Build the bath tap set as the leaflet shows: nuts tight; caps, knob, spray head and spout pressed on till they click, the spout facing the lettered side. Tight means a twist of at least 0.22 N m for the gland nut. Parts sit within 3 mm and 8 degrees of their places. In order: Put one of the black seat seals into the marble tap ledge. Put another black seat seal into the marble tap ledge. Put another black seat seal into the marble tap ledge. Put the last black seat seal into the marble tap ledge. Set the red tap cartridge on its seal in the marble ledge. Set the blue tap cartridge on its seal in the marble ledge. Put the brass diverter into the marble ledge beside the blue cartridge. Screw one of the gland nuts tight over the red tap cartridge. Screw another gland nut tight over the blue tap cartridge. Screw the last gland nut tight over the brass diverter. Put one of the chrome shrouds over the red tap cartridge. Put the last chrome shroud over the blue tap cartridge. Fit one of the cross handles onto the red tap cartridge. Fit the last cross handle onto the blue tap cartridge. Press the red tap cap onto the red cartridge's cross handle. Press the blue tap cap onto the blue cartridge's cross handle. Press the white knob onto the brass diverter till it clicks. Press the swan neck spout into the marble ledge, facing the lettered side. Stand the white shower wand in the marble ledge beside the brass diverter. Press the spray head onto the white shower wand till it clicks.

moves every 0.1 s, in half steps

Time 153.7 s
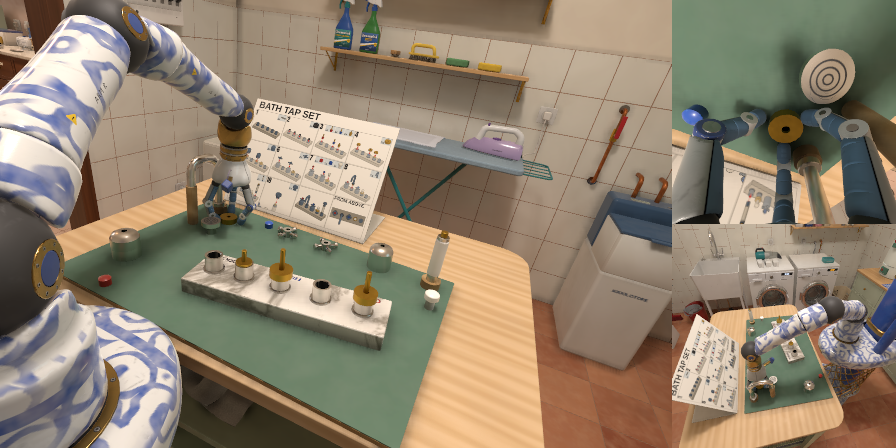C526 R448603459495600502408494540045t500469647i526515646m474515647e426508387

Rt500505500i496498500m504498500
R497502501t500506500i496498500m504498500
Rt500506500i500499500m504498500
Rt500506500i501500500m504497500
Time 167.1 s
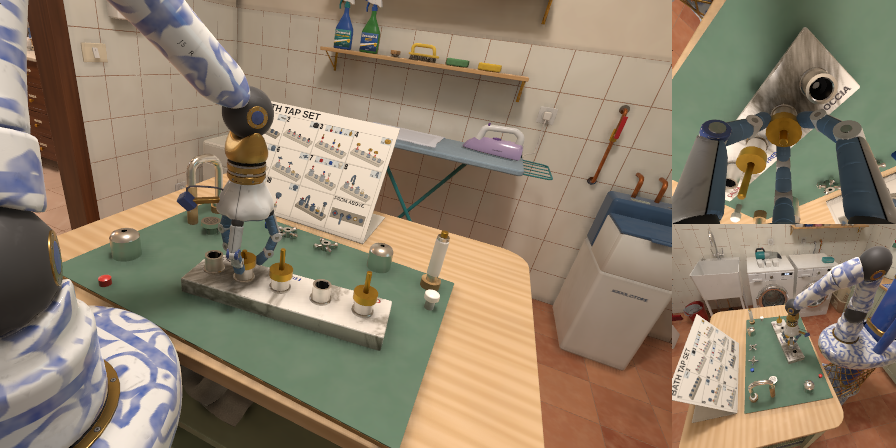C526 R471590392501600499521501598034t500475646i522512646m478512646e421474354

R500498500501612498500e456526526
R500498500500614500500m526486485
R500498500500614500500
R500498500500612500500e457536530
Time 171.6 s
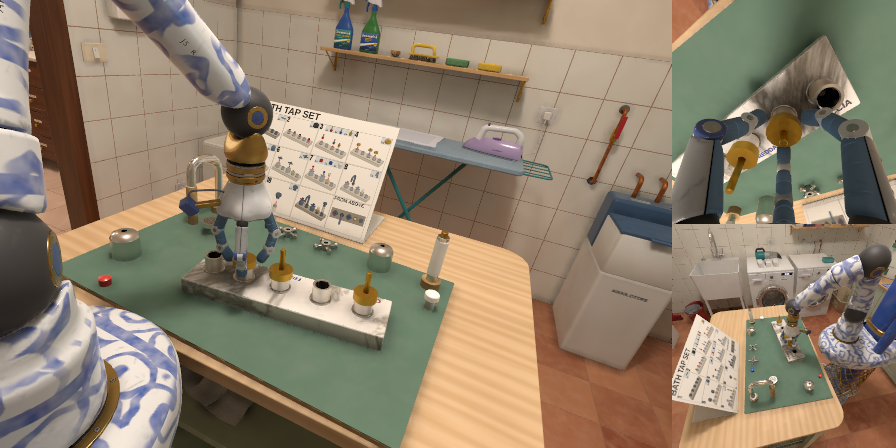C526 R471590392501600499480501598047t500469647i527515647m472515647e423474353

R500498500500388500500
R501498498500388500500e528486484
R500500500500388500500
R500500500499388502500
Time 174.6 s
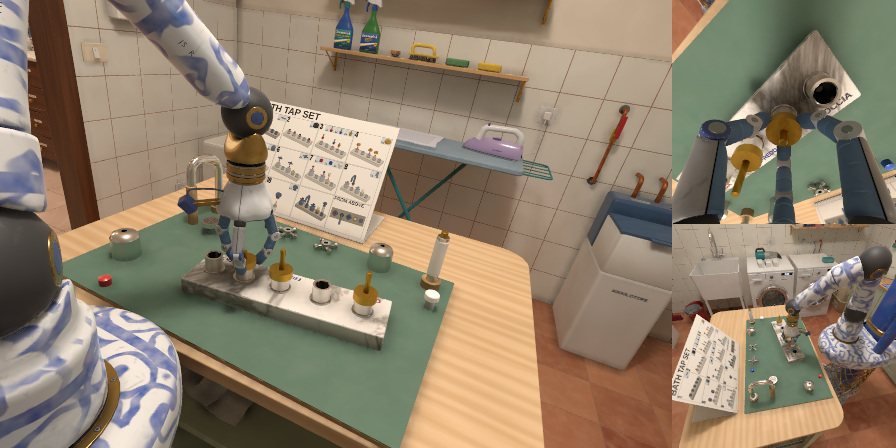C526 R471590392501600499511501599034t500474646i521513646m479512646e421475354

R500498500500614500500
R498500499500612500500e455530527
R500500500500612500500
R500500500501612498500
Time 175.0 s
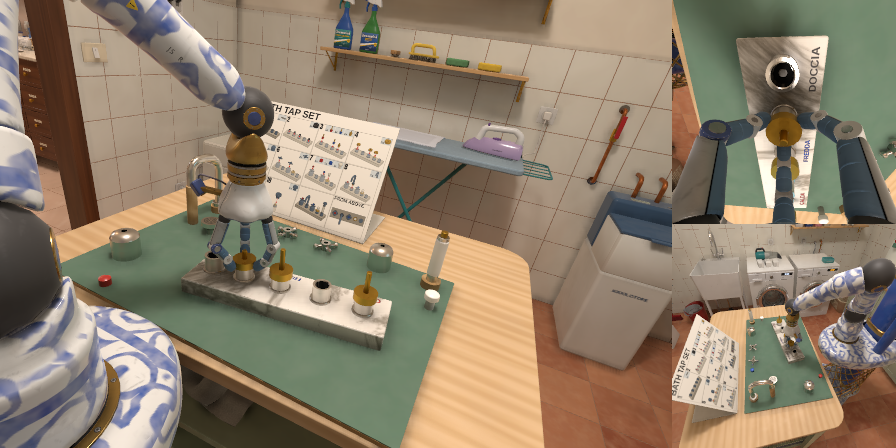C526 R471590392501600499580500560034t500475646i521513646m479512646e412481360

R500500500501612498500i476483485e455538527
R498498499500614500500
R499498502500612500500
R499500502500612500500e463546530
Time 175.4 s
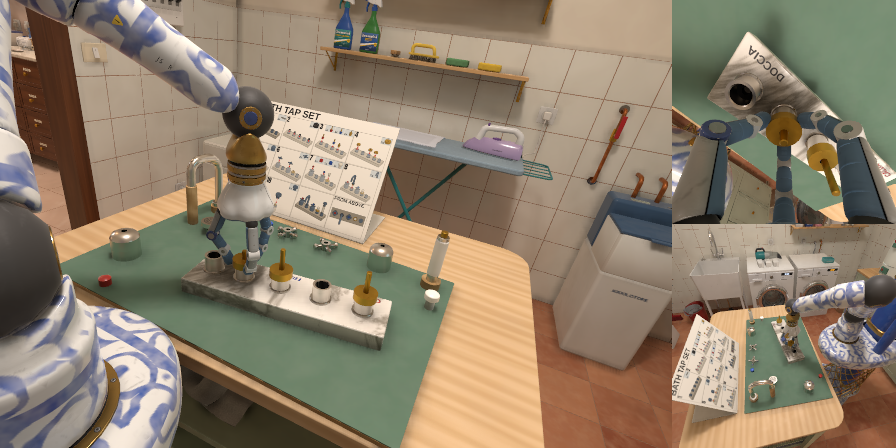C526 R471590391501600499598499483034t500475646i521513646m479512646e404488365

R499500502501614498500
R499500502501614498500
R500498500500612500500e473548525
R500500500500612500500
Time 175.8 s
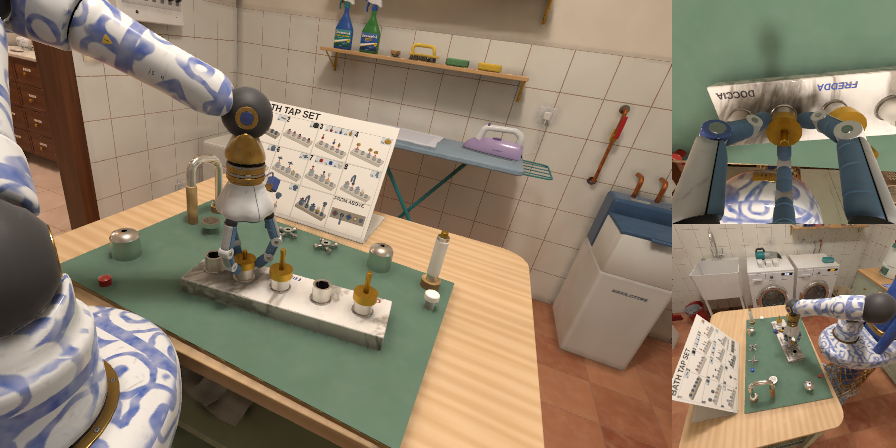C526 R471590391501600499555499416034t500475646i522513646m479513646e397498371

R501500503500606500500
R501498503500568500500
R502498501500526500500
hold
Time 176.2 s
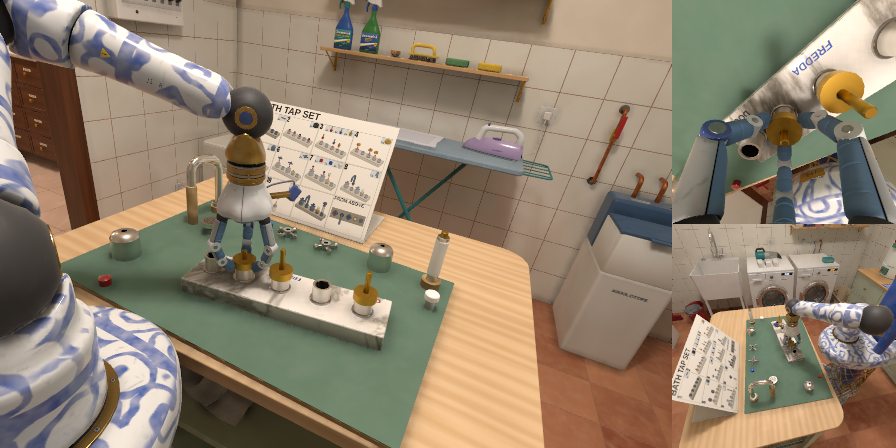C526 R471590391501600499508499400034t500475646i522513646m479513646e395504373

hold
Rt500511496i487491494m513491494
Rt500501500i499500500m501500500
Rt500499500i501500500m499500500
Rt500498500i501500500m499500500
R500500500t500498499i501500499m499500499
Rt500498499i502501499m499501499
Rt500497500i503501500m498501500
Rt500498500m498501500
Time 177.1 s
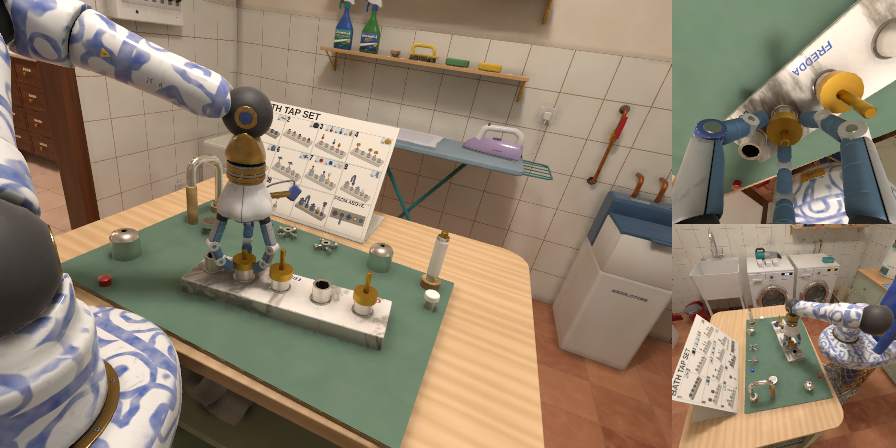C526 R471590392501600499507499400042t500471646i525515646m476515646e395504373

R500500500500476500500m498501500e503496499
R500500500500432500500t500499500m498501500
R500500500500400500500i501500500
R501500498500388500500e522456478
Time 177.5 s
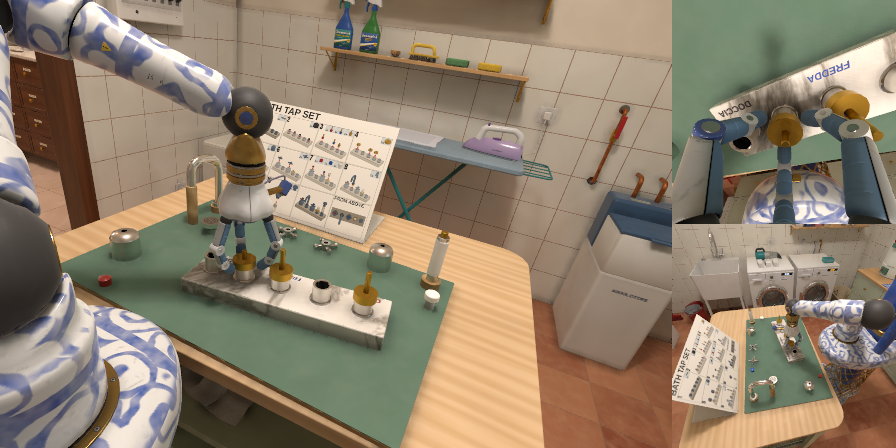C526 R471590392501600499538499407045t500470646i526516646m474516646e397499371

R501498498500388500500
R500498500500388500500
R500500500500386500500e531456475
R500500500498386499500
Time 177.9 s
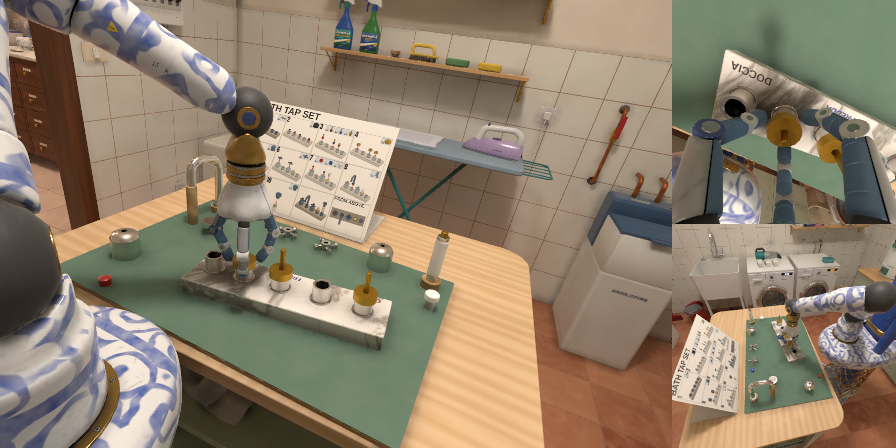C526 R471590392501600499593499464046t500469646i527516646m473516646e403490366

R500498500498388499500
R500498500500388500500e538460473
R501500498499388502500
R500500500499386502500
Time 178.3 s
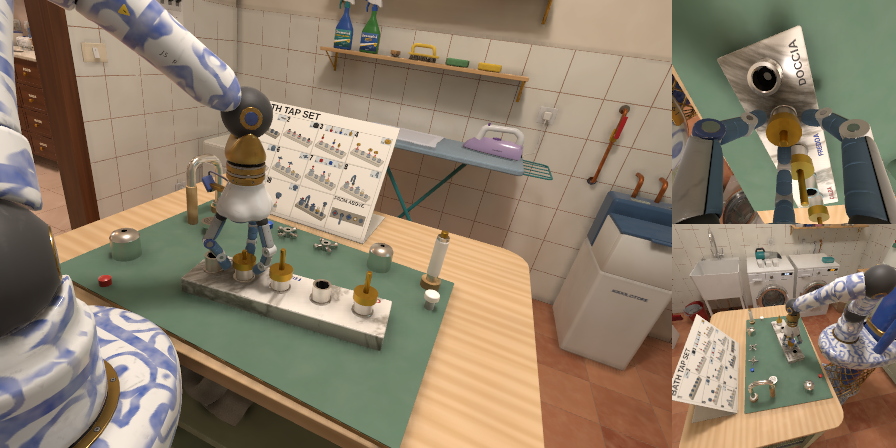C526 R471590392501600499585500552046t500469646i527516646m473516646e411481361

R500498500500388500500e543468472
R500498500500388500500
R500500500500388500500
R500500500500388500500e537480476
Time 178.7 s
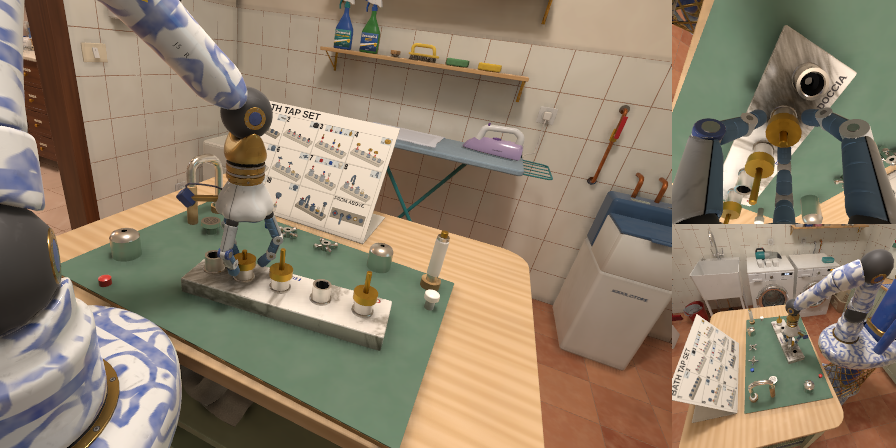C526 R471590392501600499520500598046t500469646i527516646m473516646e420475355

R500498500500388500500
R498498499498388499500
R500498500497388501500
R500500500499386502500e528490486
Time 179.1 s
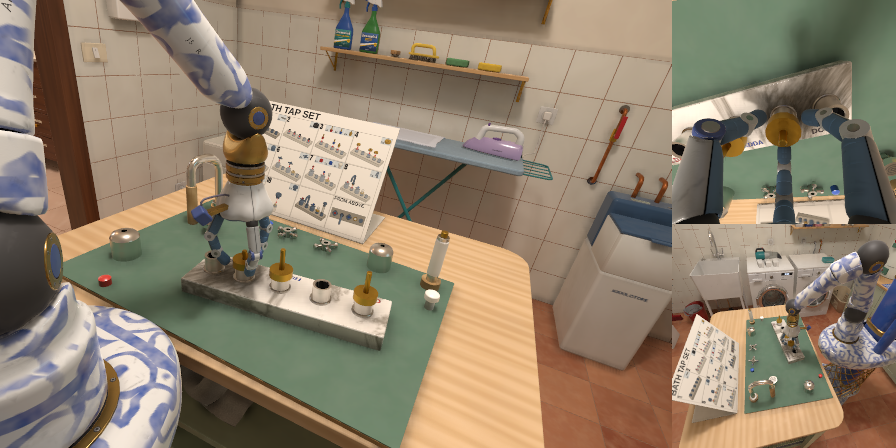C526 R471590392501600499443501582046t500469646i527516646m473516646e428472350

R500500500500388500500
R498500499500388500500
R500498500500388500500
R500500500499386502500
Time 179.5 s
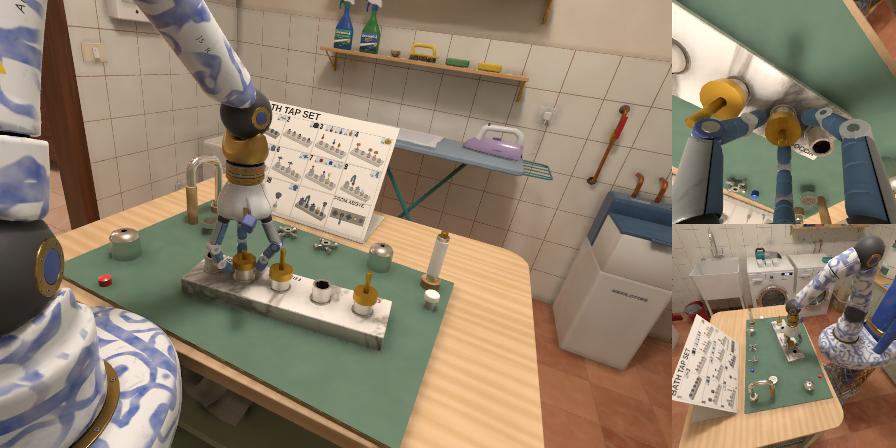C526 R471590392501600499401501515046t500469646i527516646m473516646e433470347

R500500500499386502500e518496491
R500500500500386500500
R500500500500412500500t500504500i496498500m504497500
R501498498500456500500
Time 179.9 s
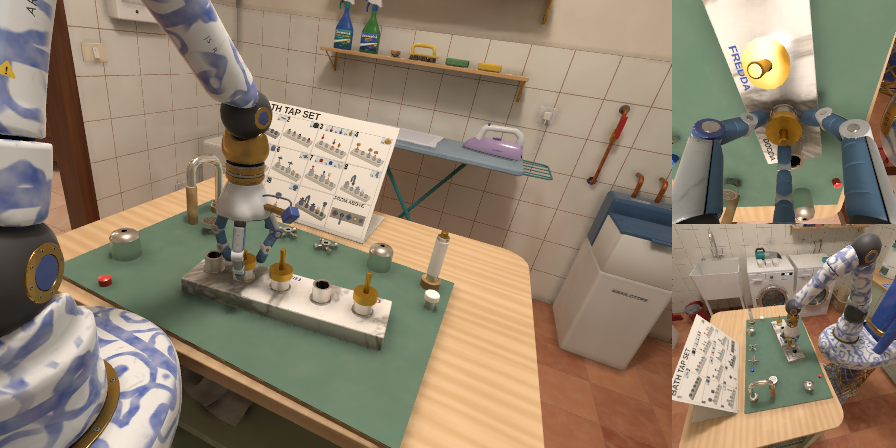C526 R470590392501600499418500442045t500470646i526515646m474516646e437469346

hold
R500500500i496498500m504498500
Rt500499500i496498500m504498500
Rt500504499i494496498m506496498
Rt500517493i480488489m521488489
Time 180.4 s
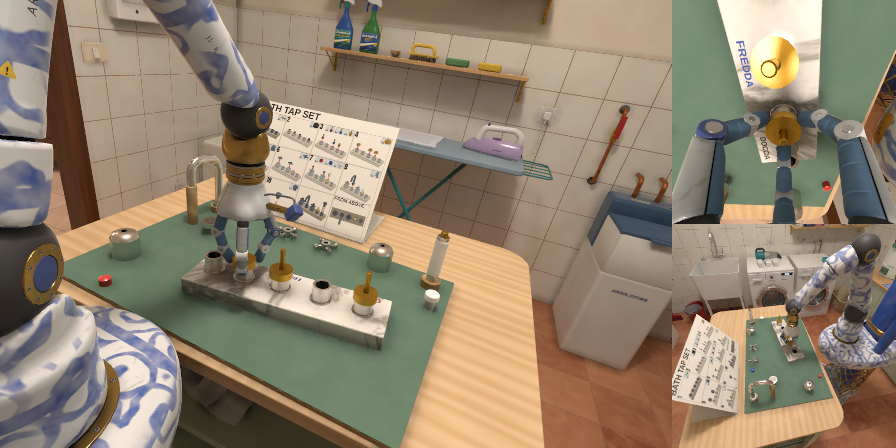C526 R470590392501600499421500438038t500472646i523513647m477513647e437469345

R500500500t500528486i467481477m533481477
R500500500500524500500t500530484i464480473m536479473
R500498500500568500500i464480474
R500498500500600500500i464481475
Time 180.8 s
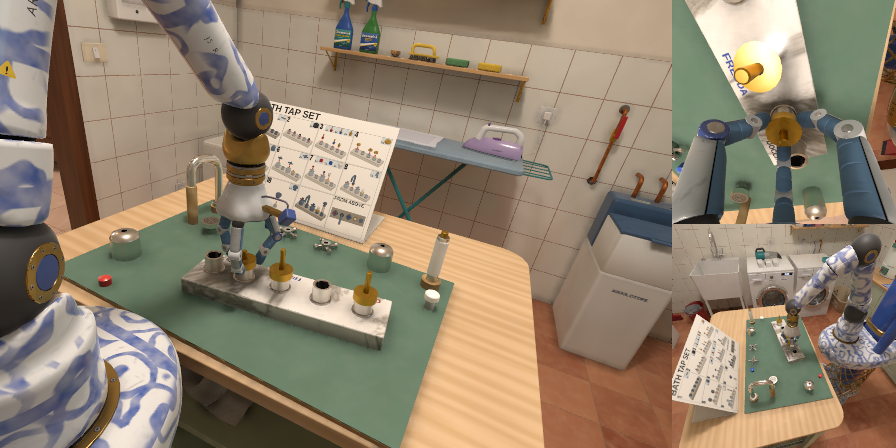C526 R471590392501600499410500456034t500475645i522512645m479512646e437469346

R500498500501612498500t500528485e475504511
R500498500501614498500m535480474
R500498500500614500500
R501498498500614500500e472508514
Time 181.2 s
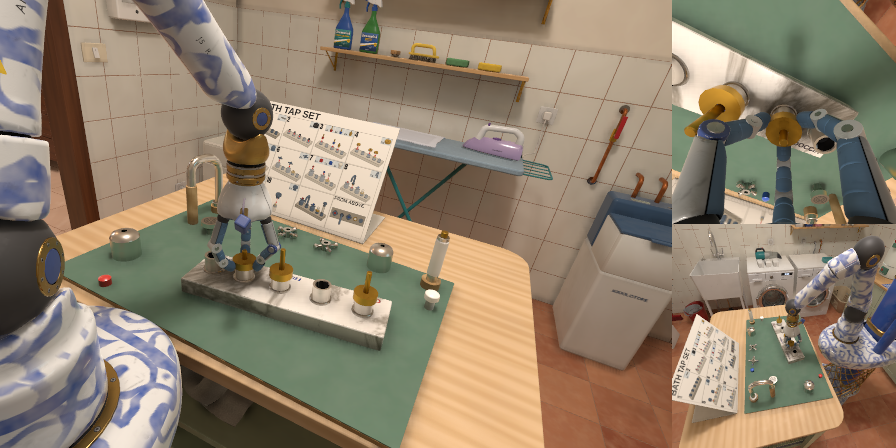C526 R471590392501600499411501545034t500475645i522512645m479512646e432470348

R498498499500614500500
R498498499500614500500
R500498500500614500500e465512518
R498498499500614500500
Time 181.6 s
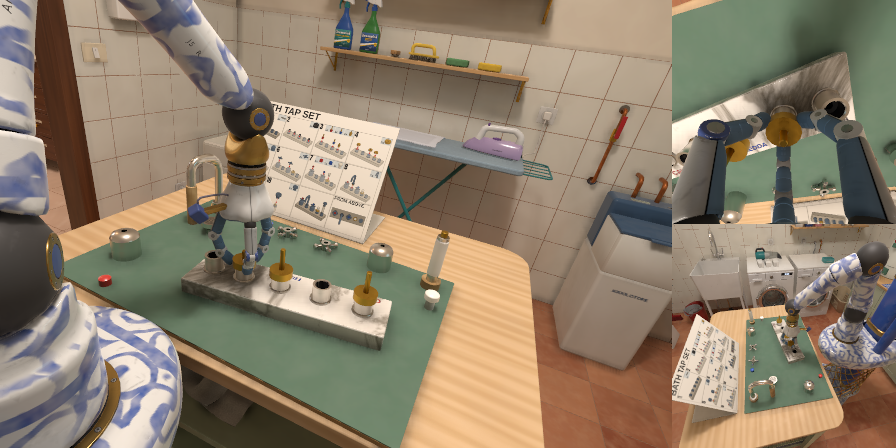C526 R471590392501600499462501593034t500475645i522512645m479512646e426473352

R498498499501614498500e459518522
R498498499500614500500i464482475m537481474
R498498499500614500500e456524526
R498498499500612500500
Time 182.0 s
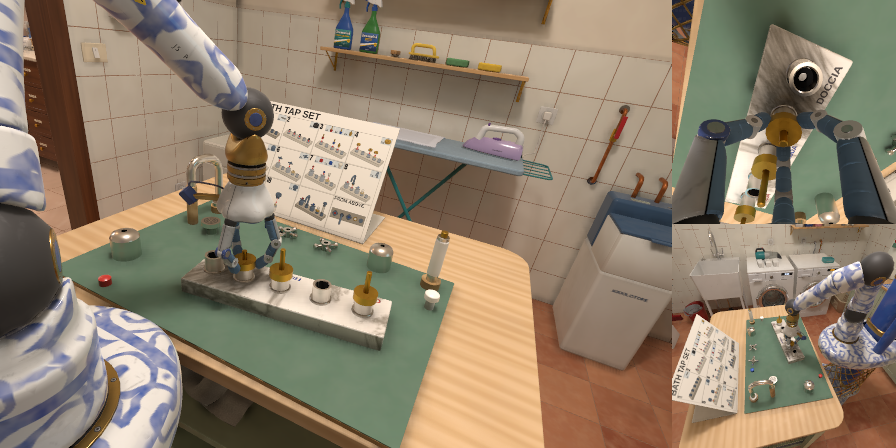C526 R471590392501600499543500590034t500475645i521512645m478512646e417477357

R498498499500612500500
R500498500500614500500e457536530
R500498500500614500500
R499498502501588498500
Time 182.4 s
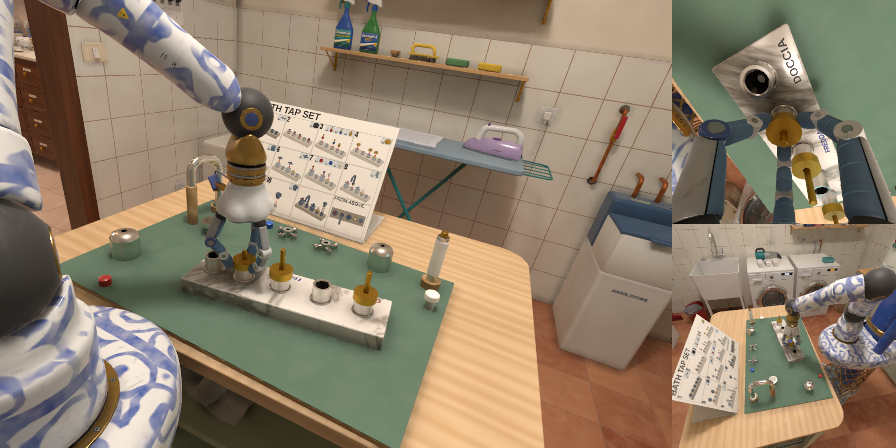C526 R471590391501600499598499522034t500475645i522512645m479513646e408484362

R499498502500546500500
hold
hold
R499498502500538500500
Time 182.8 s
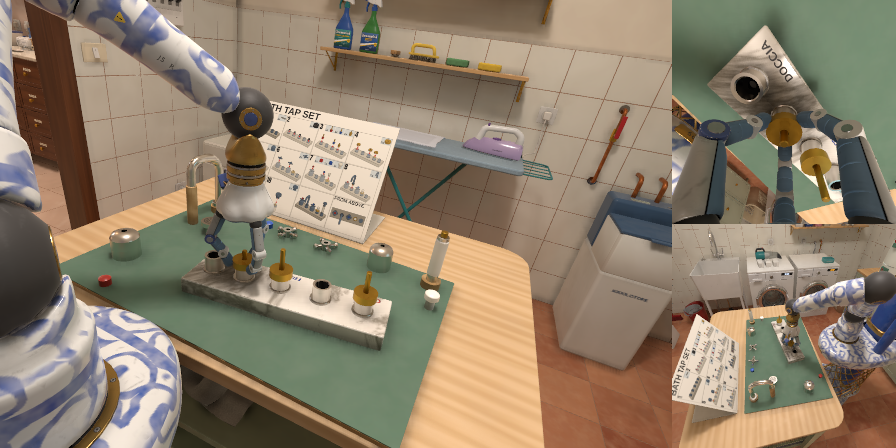C526 R471590391501600499600499509034t500475645i522512646m479514646e406486364

R499498502500570500500i463483475m536479473e473528518
R499498502500556500500
Ri461485474m535477473
Ri461487475m533475473
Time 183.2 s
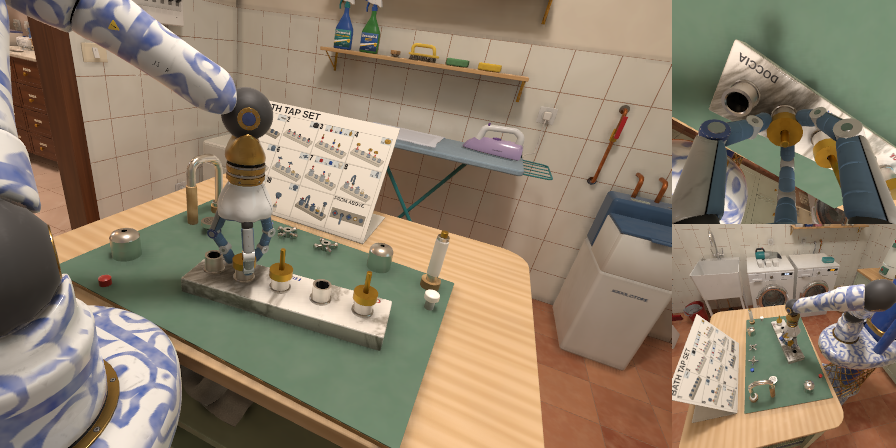C526 R471590391501600499597499477034t500476645i524510646m481516646e403490366

hold
R502498501500504500500i460488475m533474473
R502498501500514500500
R501498503500524500500
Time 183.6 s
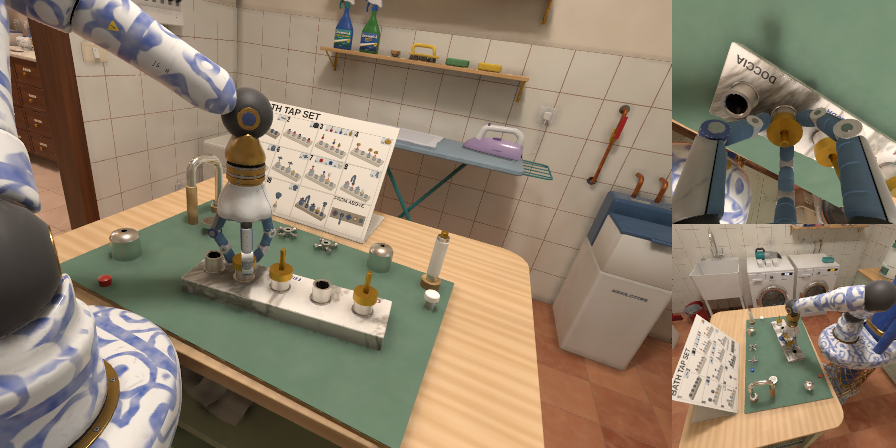C526 R471590391501600499596499474034t500476645i523510646m481516646e403490366

R501498503500520500500i460489474m533474473
hold
hold
R502498501t500520490i468488481m527478481
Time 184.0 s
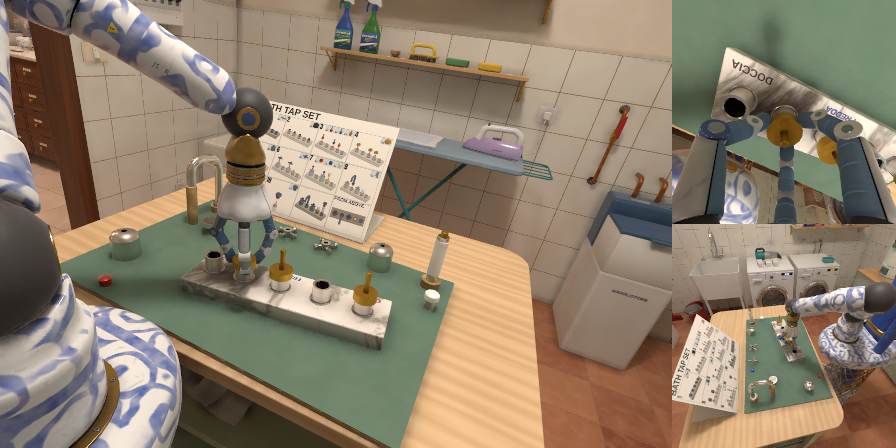C526 R471590391501600499594499466034t500476645i521514646m481516646e402491367

Rt500507498i489495496m510492496
Rt500499500i502497500m499500500
Rt500499500i502498500m499501500
Rt500499500i502499500m498501500
R500500500t500499500i502500500
